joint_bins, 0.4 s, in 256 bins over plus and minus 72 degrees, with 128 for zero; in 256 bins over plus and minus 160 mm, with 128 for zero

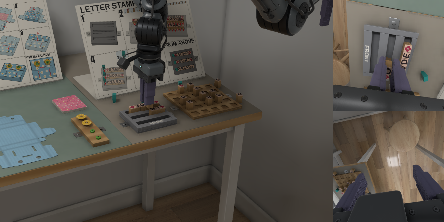R joints 44 -14 -15 63 1 -109 19, 617 -31 317, 0 0 -100, 0 -100 0, 94. L joints 25 57 -86 120 -50 -52 129, 172 231 72, 0 0 -100, 3 100 0, 15. Torso joints 772. Base. Camera -544 -1035 794, 47 75 -46, 86 -50 5

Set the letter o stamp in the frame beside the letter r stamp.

128 128 128 128 128 128 128 255 127 129 128 128 130 127 129 20 128 128 128 128
